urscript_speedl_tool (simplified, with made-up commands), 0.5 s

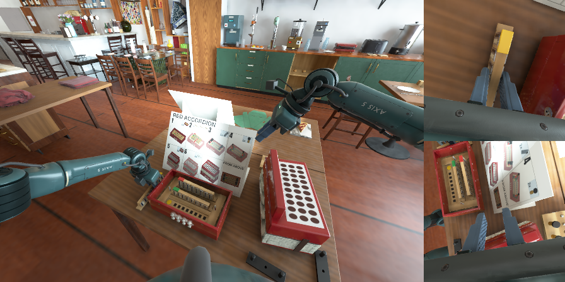R 159 301 415, -46 87 20, 40 1 92, 26. L -264 597 438, 6 99 16, 93 0 -36, 17. Base. Head -4 38. Camera 630, 0 62 79, 100 0 0

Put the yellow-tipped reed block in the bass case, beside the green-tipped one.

right: speedl(in_tool([0.000, 0.000, 0.000, 0.00, 0.00, 0.00]), a=5)
right: rq_move(195)
left: speedl(in_tool([-0.016, 0.009, -0.191, 0.02, 0.00, -0.10]), a=5)
left: rq_move(255)
set_base([0.000, 0.000, 0.000])
set_head([0.00, 0.00])
